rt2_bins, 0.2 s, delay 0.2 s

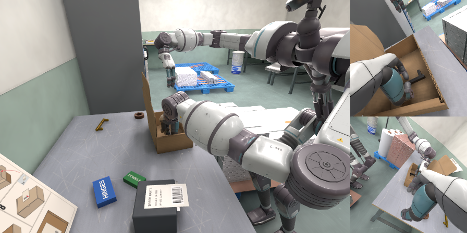R 545 -488 179, 0 -1 -100, 17 99 -1, 61, tips 21 17 153, 30 99 154, 6 99 154. L 668 -142 11, 0 0 -100, -10 99 0, 0, tips 25 -43 130, 28 -73 132, 8 -54 87. Base. Camera 892 564 496, -30 -84 -44, -94 34 -2

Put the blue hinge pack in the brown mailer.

0 128 128 128 128 128 128 124 128 128 128 128 128 128 128 128 128 126 133 164 128 127 135 229 128 128 128 128 128 128 128 128 128 128 128 128
